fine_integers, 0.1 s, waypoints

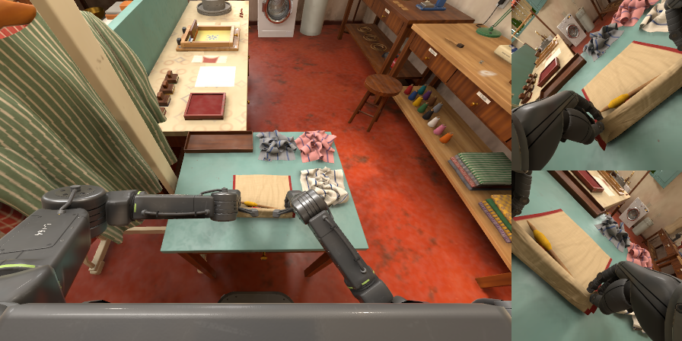R 422 -121 848, -11 -1 -99, 99 0 -11, 0, tips 12 40 102, 24 43 104, 4 47 105, -9 36 47, -18 35 43. L 423 68 850, -11 0 -99, -99 0 11, 0, tips 14 -40 101, 19 -49 105, 3 -42 102, -8 -36 47, -18 -35 43. Base. Head 0 54. Camera 126 0 1499, 58 0 -81, 0 -100 0
42153,-12124,84752,-21642,-21682,1328,0,1248,3955,10194,2390,4312,10434,450,4702,10502,-895,3584,4697,-1822,3497,4302,42344,6789,85000,21670,-21675,-1161,0,1420,-4041,10118,1905,-4894,10492,294,-4233,10222,-845,-3585,4711,-1804,-3506,4316,0,0,0,3,9504

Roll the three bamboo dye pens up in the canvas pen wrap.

44023,-12102,84340,-21495,-21538,1614,0,1664,6102,8992,1709,3133,9823,421,3450,9811,-865,3567,4691,-1788,3440,4280,44136,6761,84530,21524,-21530,-1447,0,1637,-5811,9114,1752,-3637,9917,403,-3516,9815,-880,-3588,4676,-1739,-3415,4282,-12,3,-2,24,9499
